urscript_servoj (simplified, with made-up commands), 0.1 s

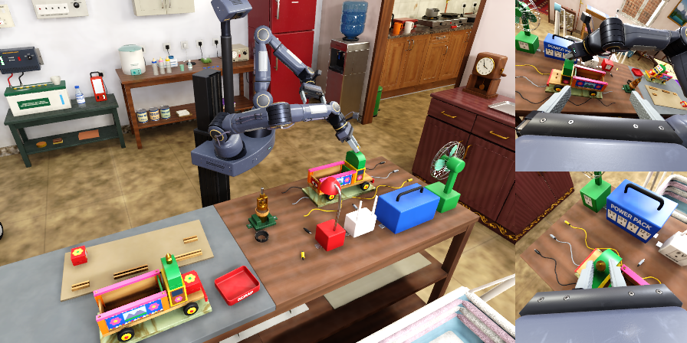R joints -3 66 51 77 79 -62 71, 639 66 225, 64 8 -77, 14 -99 1, 27. L joints 29 -10 0 130 60 60 78, 369 193 357, 54 -74 -40, -68 -66 31, 110. Torso joints 547. Base. Camera 923 -1414 995, -41 74 -53, 88 48 0
right: servoj([-0.0553, 1.1517, 0.8888, 1.3524, 1.3753, -1.0822, 1.2349])
right: rq_move(192)
left: servoj([0.4981, -0.1674, -0.0036, 2.2699, 1.0431, 1.0523, 1.3602])
left: rq_move(0)
set_torso([0.547])
set_base([0.000, 0.000, 0.0000])

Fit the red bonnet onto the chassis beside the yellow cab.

right: servoj([-0.0575, 1.1170, 0.9059, 1.3698, 1.4036, -1.1049, 1.2266])
